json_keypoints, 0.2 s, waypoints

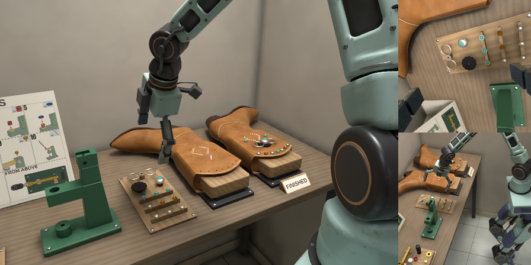R 569 -61 983, 35 -4 -94, -89 29 -34, 138. Base. Camera -23 380 1345, 63 -65 -42, -72 -69 0
{"arm": {"points": [527.4, -56.4, 1095.0, 639.6, -83.9, 1009.6, 498.5, -37.7, 955.5]}, "base": [0.0, 0.0, 0.000]}

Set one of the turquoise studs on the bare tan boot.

{"arm": {"points": [529.5, -57.1, 1091.0, 621.5, -78.7, 996.4, 515.2, -44.2, 958.7]}}
